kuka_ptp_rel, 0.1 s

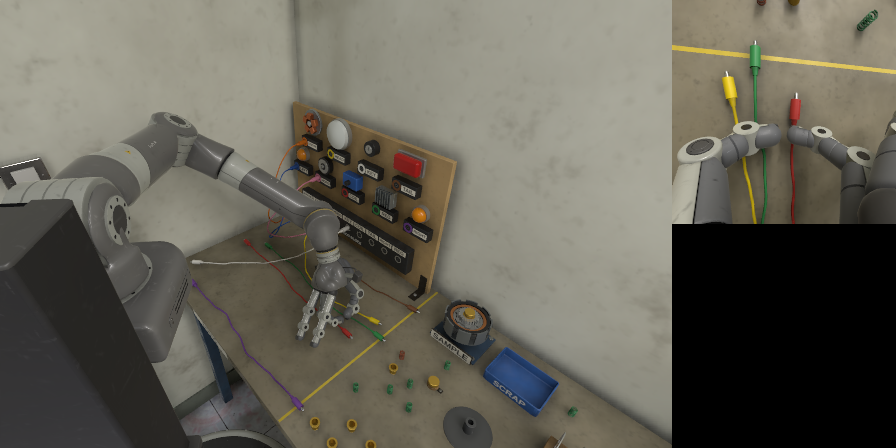R joints -4 92 -58 106 -89 -52 -27, 281 -398 26, -38 -20 -90, -62 78 9, 5, tips 0 -15 158, 30 124 158, 0 13 160, -30 125 157. Torso joints 929. Base. Camera -367 -329 798, 82 -6 -58, -7 -100 0

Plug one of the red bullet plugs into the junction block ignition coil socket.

PTP_REL {A1 1.90, A2 -1.82, A3 0.99, A4 1.14, A5 2.28, A6 -0.31, A7 -3.21}
